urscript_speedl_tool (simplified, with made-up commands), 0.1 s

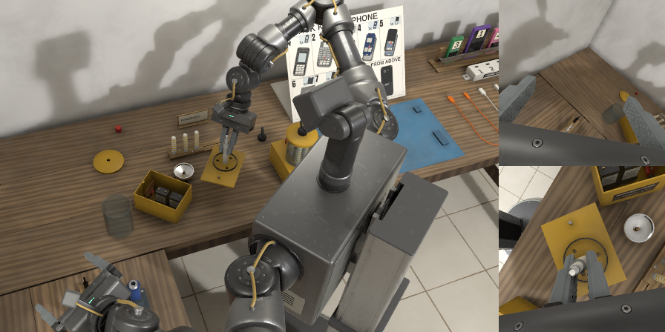R 18 1263 1103, -18 90 -39, -91 0 42, 13. L -261 992 528, -67 40 63, 60 -21 77, 110. Base. Camera 1405, 5 77 64, 100 -7 0

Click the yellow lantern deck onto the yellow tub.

right: speedl(in_tool([0.023, 0.024, -0.015, -0.27, -0.02, 0.60]), a=5)
right: rq_move(238)
left: speedl(in_tool([0.000, 0.000, 0.000, 0.00, 0.00, 0.00]), a=5)
left: rq_move(0)
set_base([0.000, 0.000, 0.00])
